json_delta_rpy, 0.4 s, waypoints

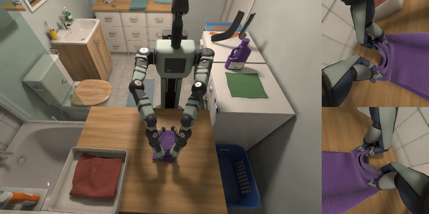R 658 -95 878, -15 -9 -98, 85 50 -17, 0, tips 16 35 105, 17 49 105, 5 46 106, -10 40 102. L 652 -3 880, -14 8 -99, -82 55 17, 0, tips 16 -35 106, 19 -47 107, 3 -42 106, -11 -38 102. Base. Camera 974 -80 1821, -58 -1 -81, -2 100 0

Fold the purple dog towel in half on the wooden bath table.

{"right": {"position": {"x": 1.5, "y": -4.7, "z": -4.8}, "rotation": {"roll": -0.3, "pitch": -0.2, "yaw": -0.3}, "thumb": {"thumb_x": 4.6, "thumb_y": 42.9, "thumb_z": -30.9}, "index": {"index_x": -1.1, "index_y": -26.3, "index_z": -14.5}, "middle": {"middle_x": -0.6, "middle_y": -15.7, "middle_z": -9.3}, "ring": {"ring_x": 0.0, "ring_y": -0.2, "ring_z": -0.1}}, "left": {"position": {"x": 2.2, "y": 3.3, "z": -6.3}, "rotation": {"roll": 0.2, "pitch": 0.2, "yaw": -0.2}, "thumb": {"thumb_x": 4.8, "thumb_y": -48.1, "thumb_z": -33.3}, "index": {"index_x": -3.6, "index_y": 30.7, "index_z": -17.1}, "middle": {"middle_x": 1.4, "middle_y": 13.4, "middle_z": -8.8}, "ring": {"ring_x": 0.0, "ring_y": 0.1, "ring_z": 0.0}}, "base": {"forward": -0.1, "left": 0.0, "turn_left": 0.0}}
